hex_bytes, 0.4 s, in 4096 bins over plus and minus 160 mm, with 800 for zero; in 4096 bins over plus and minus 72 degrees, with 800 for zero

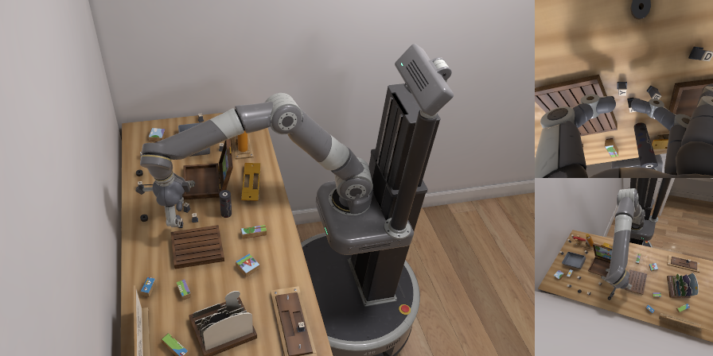R -281 1376 1210, 13 99 6, 4 -7 100, 23, tips 0 -25 158, 30 125 157, 0 22 159, -30 124 157. Base. Camera 1433, 1 71 71, 100 -1 0

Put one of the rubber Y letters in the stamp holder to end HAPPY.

8257EB92E7FD8017F0E3F80080D7FF8007EF80A8007EA7FE800800800800800800
